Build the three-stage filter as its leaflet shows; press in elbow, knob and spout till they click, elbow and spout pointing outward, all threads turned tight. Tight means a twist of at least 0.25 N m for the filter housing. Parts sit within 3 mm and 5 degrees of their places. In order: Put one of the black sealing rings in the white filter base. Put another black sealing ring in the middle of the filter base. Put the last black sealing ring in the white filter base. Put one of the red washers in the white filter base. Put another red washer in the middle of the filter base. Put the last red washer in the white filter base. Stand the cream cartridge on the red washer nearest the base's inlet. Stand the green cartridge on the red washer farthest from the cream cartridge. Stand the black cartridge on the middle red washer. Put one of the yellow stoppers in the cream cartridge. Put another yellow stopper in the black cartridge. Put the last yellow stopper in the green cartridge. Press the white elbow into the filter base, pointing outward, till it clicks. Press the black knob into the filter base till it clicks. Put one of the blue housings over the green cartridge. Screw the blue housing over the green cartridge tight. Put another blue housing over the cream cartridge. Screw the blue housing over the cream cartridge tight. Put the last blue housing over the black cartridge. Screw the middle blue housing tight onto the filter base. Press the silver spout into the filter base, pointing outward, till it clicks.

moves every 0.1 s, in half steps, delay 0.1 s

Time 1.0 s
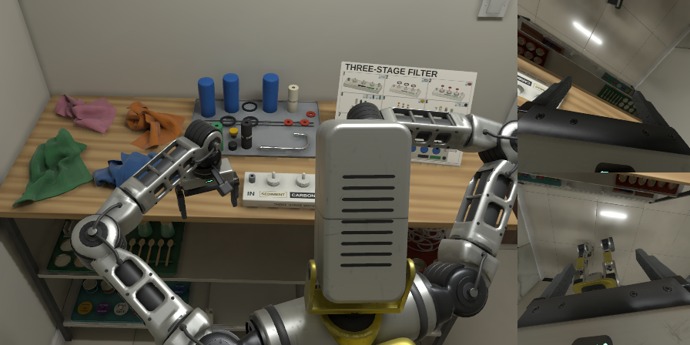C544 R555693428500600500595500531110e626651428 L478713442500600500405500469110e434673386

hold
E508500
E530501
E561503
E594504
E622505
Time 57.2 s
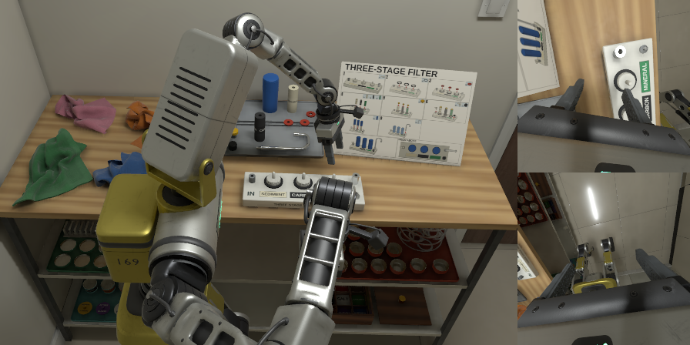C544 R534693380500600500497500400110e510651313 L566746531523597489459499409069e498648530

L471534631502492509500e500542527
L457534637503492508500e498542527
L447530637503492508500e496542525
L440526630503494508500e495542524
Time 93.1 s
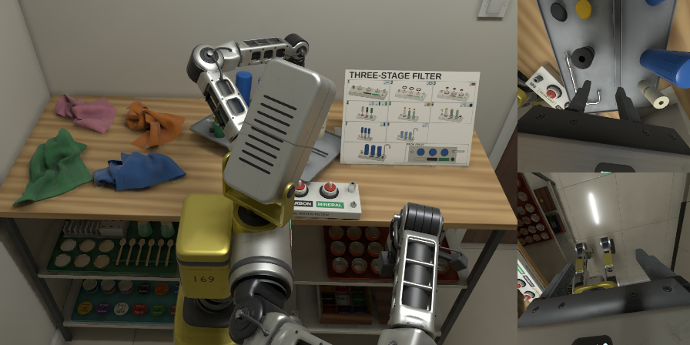C544 R571707379500600500497500400110e548665312 L527730565492599490575513565046e474669528

L459532573501470504500
L470554550501476504500
L478568531500482503500
L490564513
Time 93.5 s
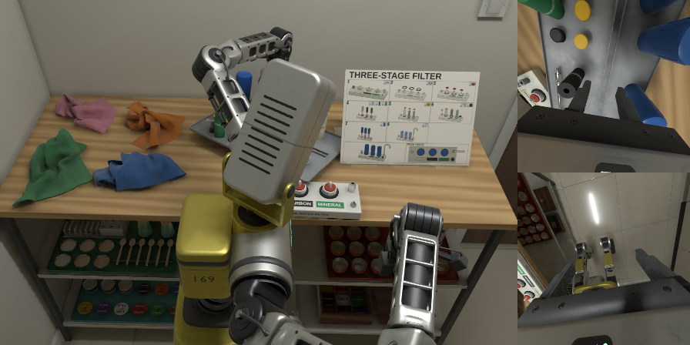C544 R571707379500600500497500400110e548665312 L519739578492599486559516579046e477673532

L497550502
L499528498
L500510500
hold
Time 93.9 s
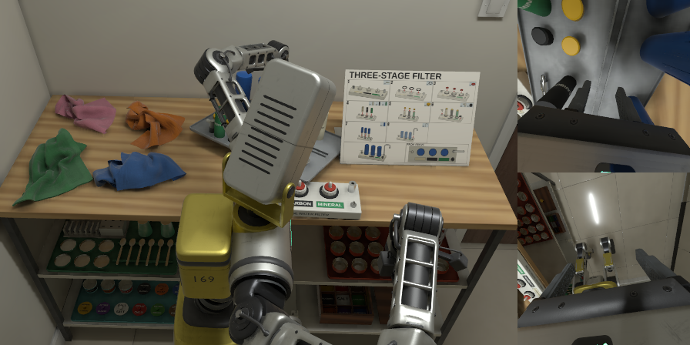C544 R572707379500600500497500400110e548665312 L518747579492599486557516580046e477674533

hold
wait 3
L499520498501500502490
L496540495e496514505
L497554492
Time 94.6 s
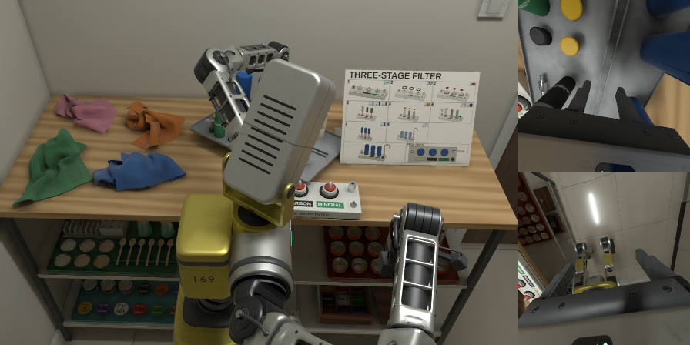C544 R571707379500600500497500400110e548665312 L518750579491599487557516581036e477676534

L497558492
L497548492
L498532494
L499516498
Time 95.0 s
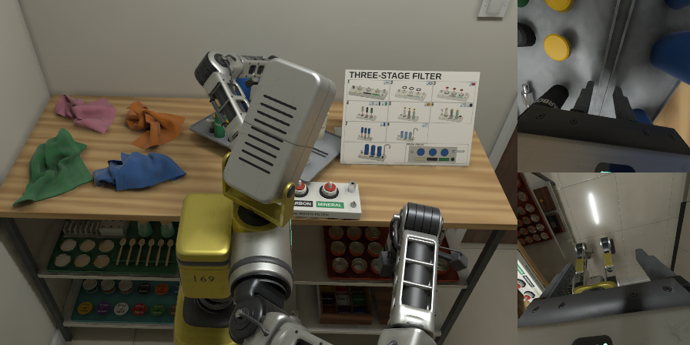C544 R572707379500600500497500400110e548665312 L517761577491599487557516581036e477678535

hold
hold
hold
L500500500500500500464
hold
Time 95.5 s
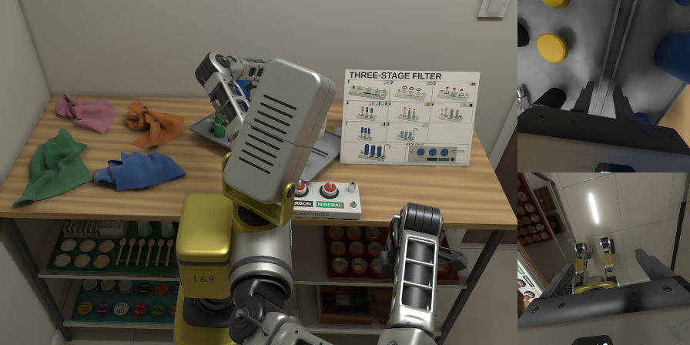C544 R572707379500600500497500400110e548665312 L517762577491599487557516580036e478678535

hold
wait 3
L497498500498498501500
L494496499497496502500
L490494500497494502500
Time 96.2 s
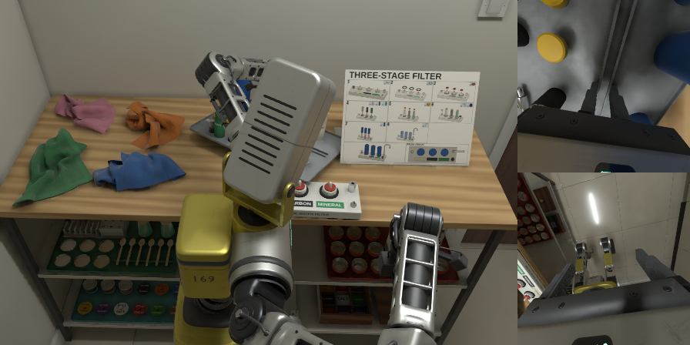C544 R572707379500600500497500400110e548665312 L517762577491599486557516581022e478678535

L486492501498492504500
L487492502500490503500
L487492502498490501500
L487490502498490501500
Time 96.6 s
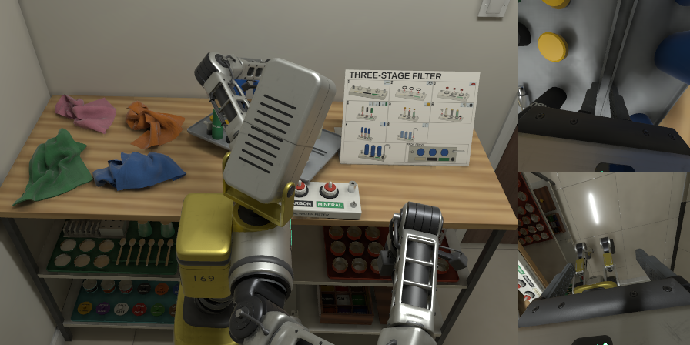C544 R572707380500600500497500400110e548665312 L514763578491599485551517584022e477678535

L487488502498490501500
L486490505500490500500
L486490505500490500500
L486490505500488500500
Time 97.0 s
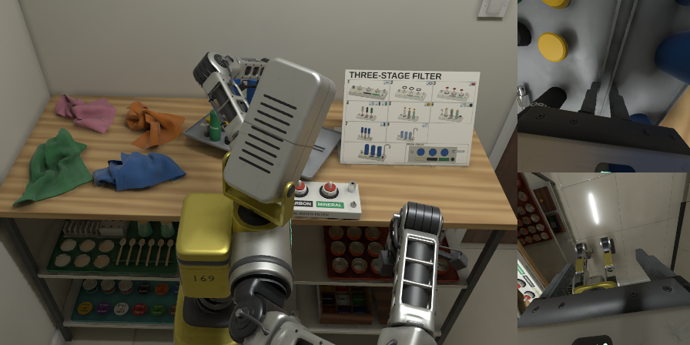C544 R572707380500600500497500400110e548665312 L511763579492598485545517588022e476678534

L486490505498488501500
L491490504
hold
hold
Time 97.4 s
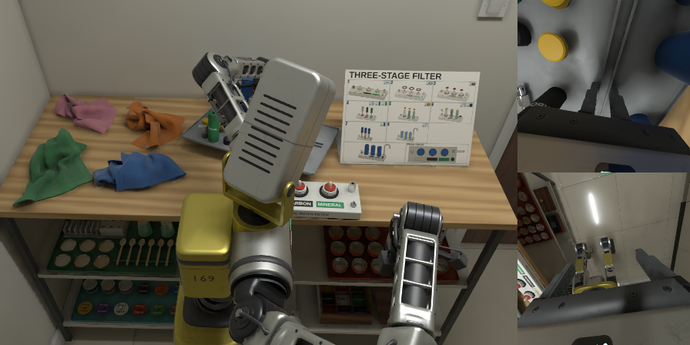C544 R572707380500600500497500400110e548665312 L509762580493598484540518590022e476678534

L496486501500496500500
L490482503500490500500e491500494
L485482506501488502500
L487480510501488502500
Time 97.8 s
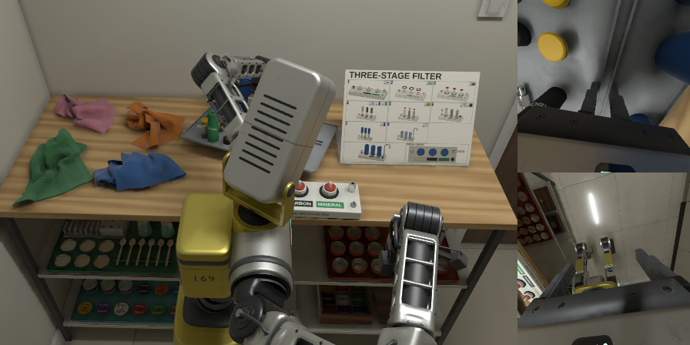C544 R571707380500600500497500400110e548665312 L507761580494598484535517592022e475678534

L488484511500488500500
L488490511500488500500
L487496510503488500500
L490498510504488499500
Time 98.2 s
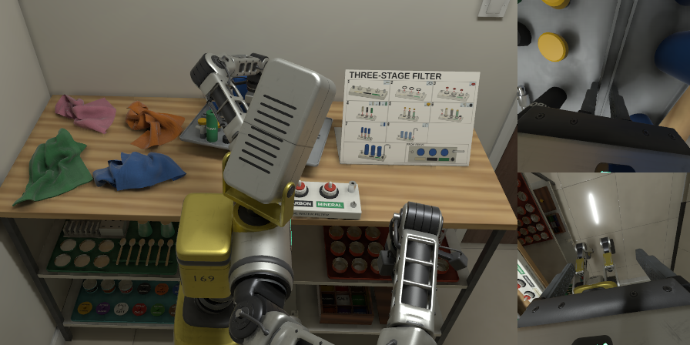C544 R572707380500600500497500400110e548665312 L505761583495599485526516595022e474678534

L492498509506490498500
L493498510506490498500
L491500512507490500500
L493502510507490500500
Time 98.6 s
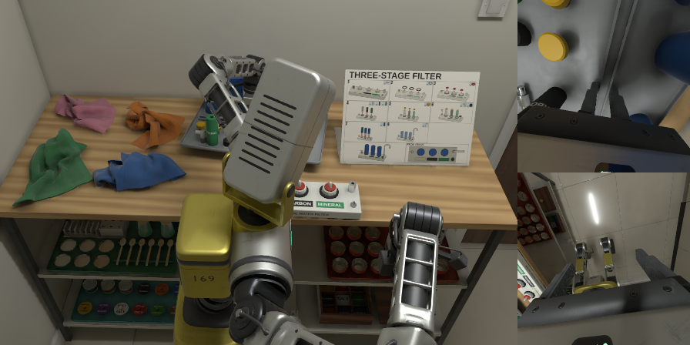C544 R572707380500600500497500400110e548665312 L503763586498599490518511598022e473678533

L494502509507490500500
L494502509507490500500
L494500509507492500500
L496500508507492500500
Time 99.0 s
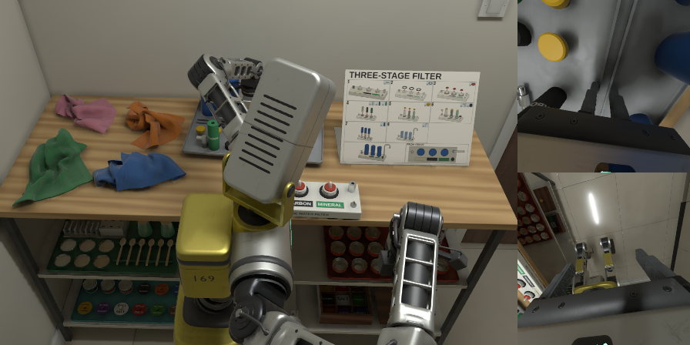C544 R572707380500600500497500400110e548665312 L502766588499600495511505599022e473678533

L498498507507492500500
L498498507504494499500
L498496507503496500500
L498494504500496500500
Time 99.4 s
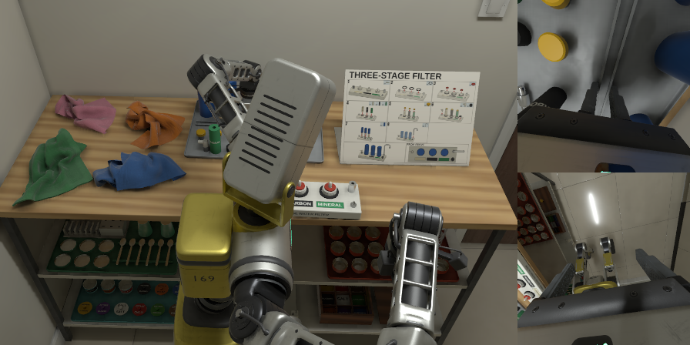C544 R571707380500600500497500400110e548665312 L501767590499600499506501600022e473679533

L500490503502496499500
L500490500
hold
hold
hold
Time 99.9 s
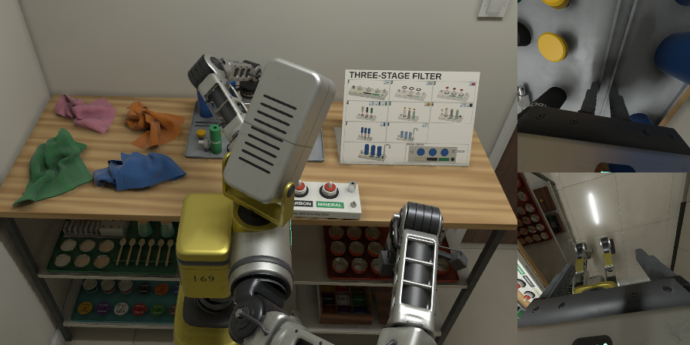C544 R572707380500600500497500400110e548665312 L501767590499600500504500600022e473679533

hold
L500490497
hold
hold
L499490498
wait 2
L502492499
L502496499502498499500
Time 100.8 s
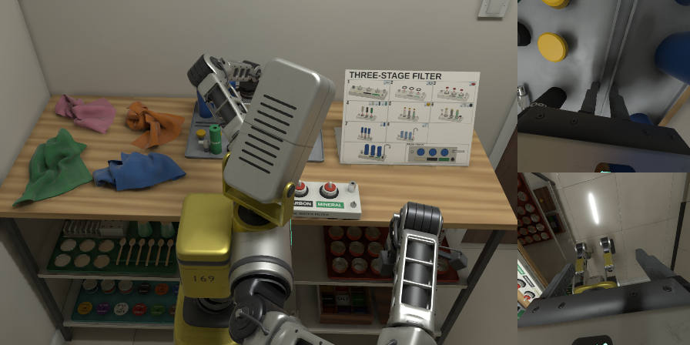C544 R572707380500600500497500400110e548665312 L501767590500600500504500600022e473679533

L502498499
L499498498
hold
hold
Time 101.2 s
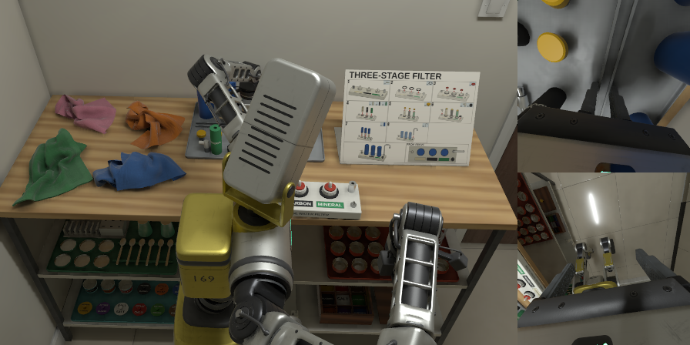C544 R572707379500600500497500400110e548665312 L501768590500600500504500600022e473679533

hold
L500490500500500500500
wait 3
L499500498500500500526
hold
hold
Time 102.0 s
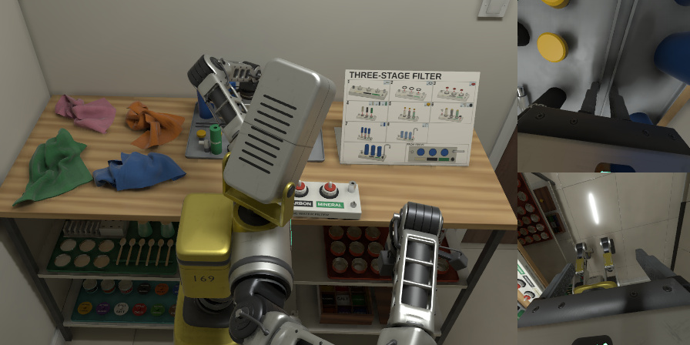C544 R572707379500600500497500400110e548665312 L501768590500600500504500600039e473679533

L502500499
L502494499
L499480498
L497460500
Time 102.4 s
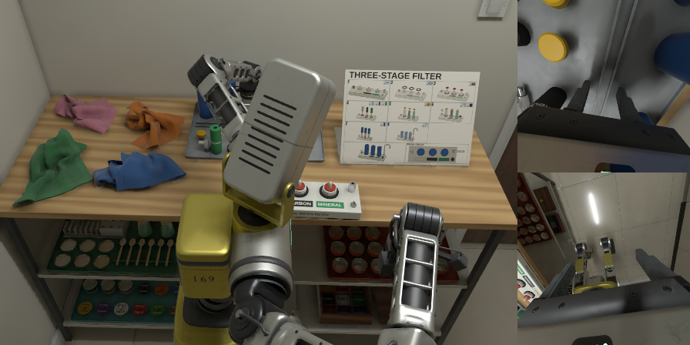C544 R572707379500600500497500400110e548665312 L501767590500600500504500600048e473678532

L500430500
L502408499
L504400499500502500500e493466478
L510406503501510502500e501472484
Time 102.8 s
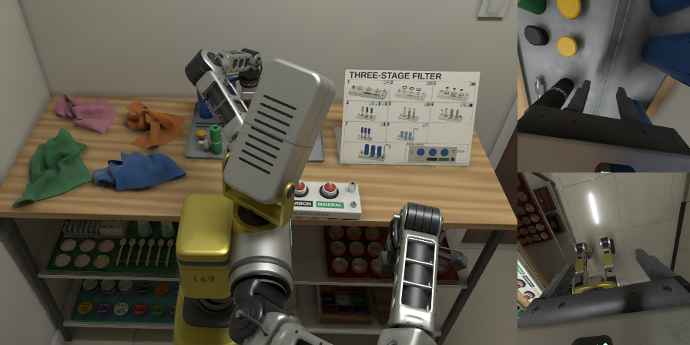C544 R572707379500600500497500400110e548665312 L501751590500600501504499600048e471671528

L523420508502522506500e516478498
L542436513500534510500
L560452520501544512500
L573466525505552514500
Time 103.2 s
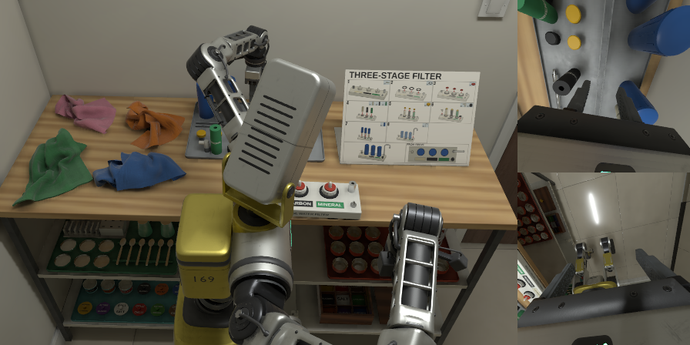C544 R571707379500600500497500400110e548665312 L508734592495600502523499597048e478667529

L586478528506558515500
L594490532509564516500
L602500537511566514500
L599510539511560512500
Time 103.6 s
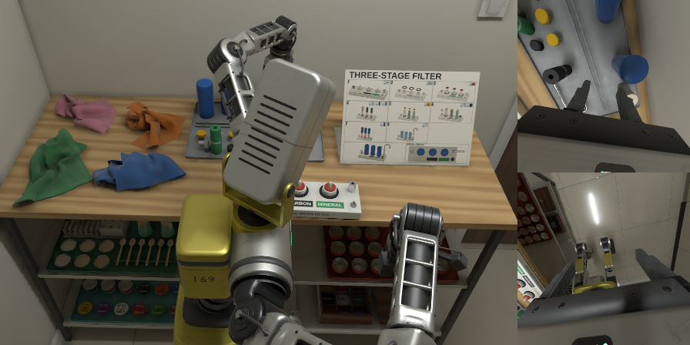C544 R572707379500600500497500400110e548665312 L526730599486598511563500577048e492669536

L582522536510546507500
L555532531508532504500
L525538521504516502500
L507532512503506500500
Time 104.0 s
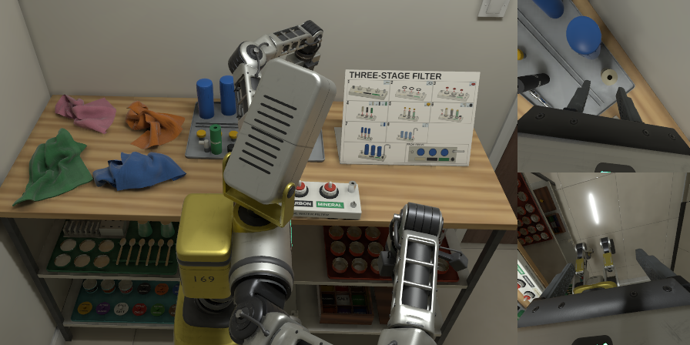C544 R572707379500600500497500400110e548665312 L542735606486597521584500554048e501675541

L499518506
hold
hold
hold
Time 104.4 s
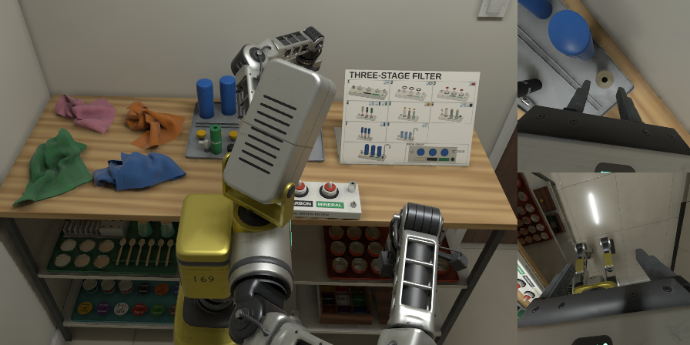C544 R572707379500600500497500400110e548665312 L542739607486596522585500553048e501676541

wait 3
L501500502
hold
hold
L498516504
L495532506
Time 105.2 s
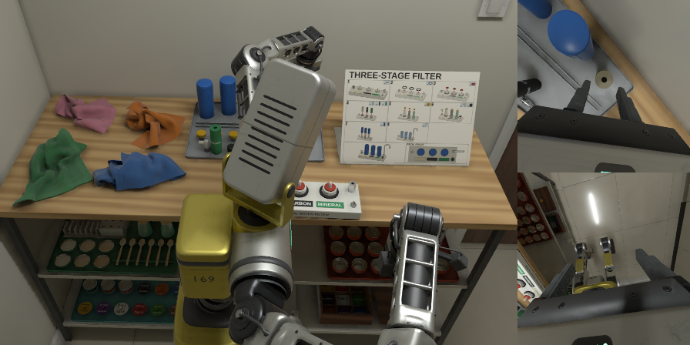C544 R572707379500600500497500400110e548665312 L542739607486596522585500553048e502676542

L494548512499502498500
L492556513
L492556513
L491550512
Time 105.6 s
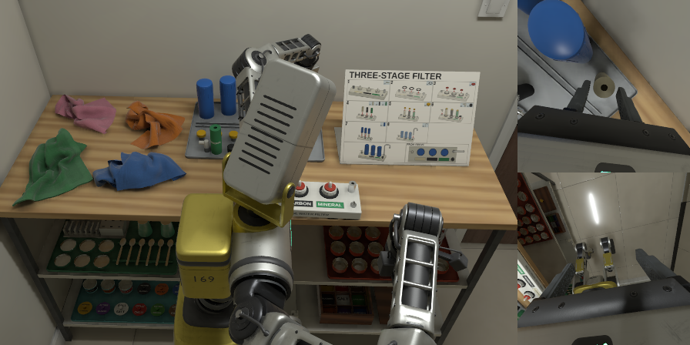C544 R571707379500600500497500400110e548665312 L540750609487597522585500553048e503681543

L494538509
L496524505
L498512501
hold
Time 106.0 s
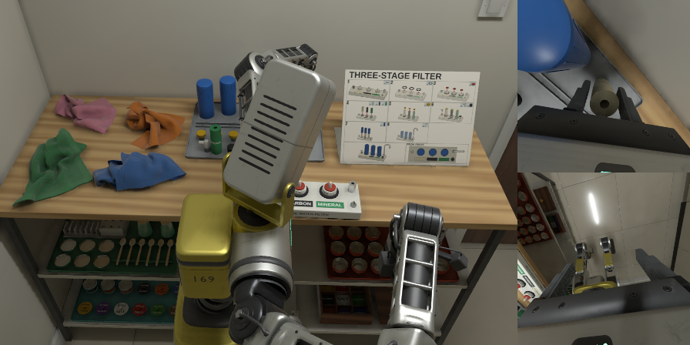C544 R572707379500600500497500400110e548665312 L539757611487597522585500553048e504684544

hold
L500500500500500500476
hold
hold
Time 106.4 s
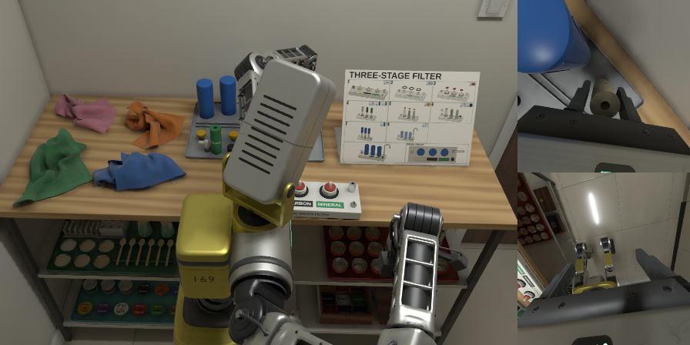C544 R572707379500600500497500400110e548665312 L539757611487597522585499553034e504684544

hold
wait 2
L500480500
L500456500e492492499
L502434496500504500500
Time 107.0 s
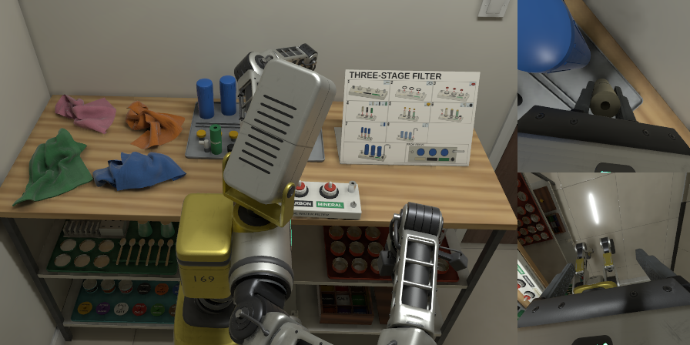C544 R572707379500600500497500400110e548665312 L539753611487597522585499553034e503683544

L508424487498508501500
L515424469500514503500
L524436452500520500500
L534452432500526500500
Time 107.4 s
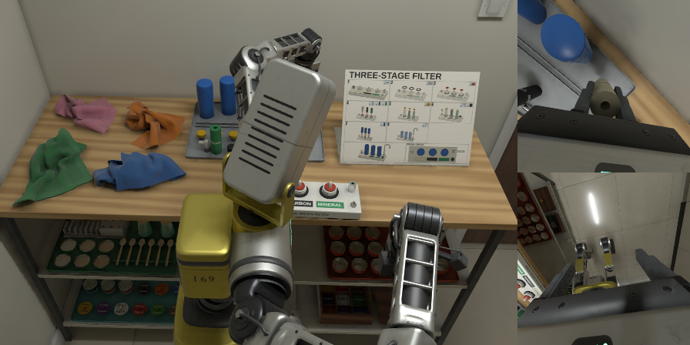C544 R572707379500600500497500400110e548665312 L543738605489597523590500544034e499675541

L542466416500532500500
L551482400499540498500
L555492392497546500500
L557496388497552500500e479490488
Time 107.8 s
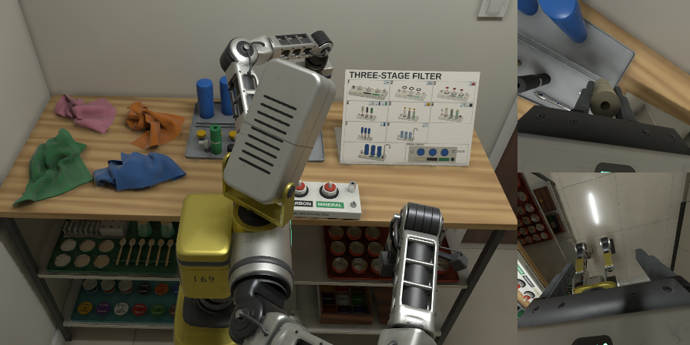C544 R571707379500600500497500400110e548665312 L553733584496597526599500517034e493667536

L557498385497554500500e485496494
L559498384499556498500e493500498
L559496384500558500500e504504505
L559498384498558501500e514510509
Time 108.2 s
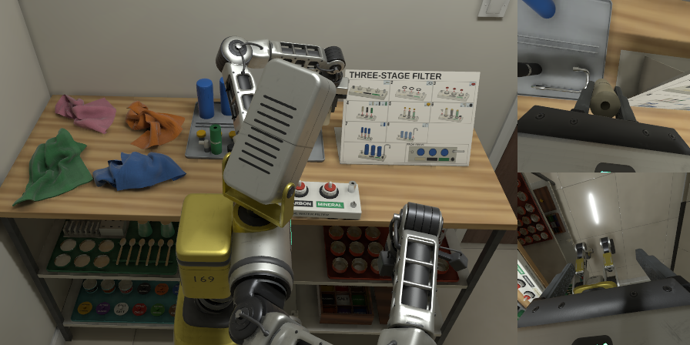C544 R571707379500600500497500400110e548665312 L565732560506596526597500476034e491667535

L560498383497558500500
L560498383497556500500
L557498383497552500500
L557500383497548500500
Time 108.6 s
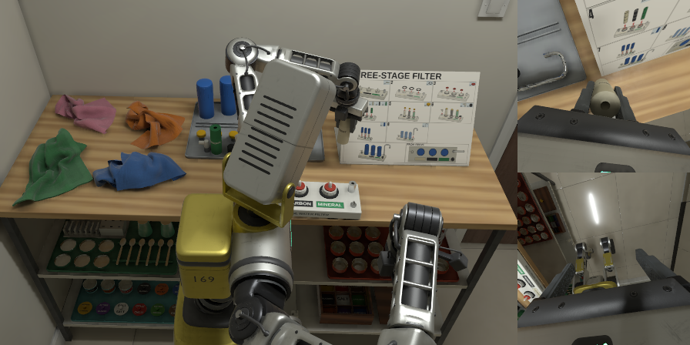C544 R571707379500600500497500400110e548665312 L577731535515597520579501439034e499670538

L557498385499546498500
L553498391499538498500e580502503
L551498400497530500500e574470485
L539498421497522500500e561464478
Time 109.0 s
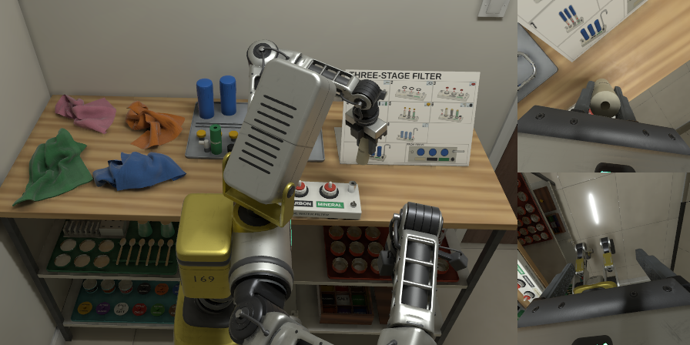C544 R572707379500600500497500400110e548665312 L588730512520597516559501419034e515669539

L527498445497514500500
L514500472
hold
L503500500499500498500
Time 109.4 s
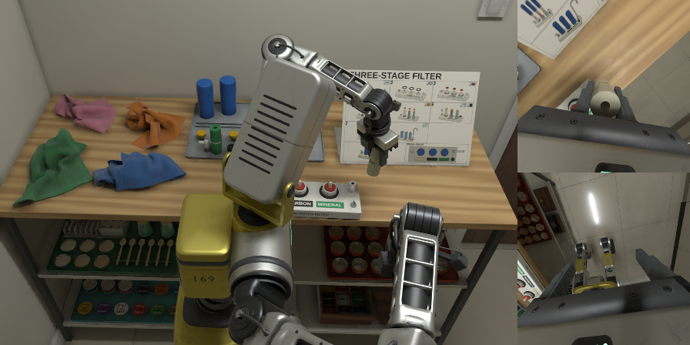C544 R572707379500600500497500400110e548665312 L592730504521597513553500415034e521665536

hold
L500500500
B494500500
B483500500
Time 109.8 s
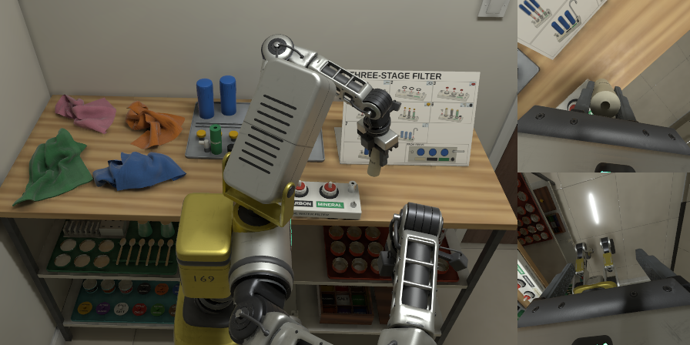C544 R571707379500600500497500400110e547665312 L592731504521597513553500415034e520666536

B471500500
B460500500
B450500500
B442500500
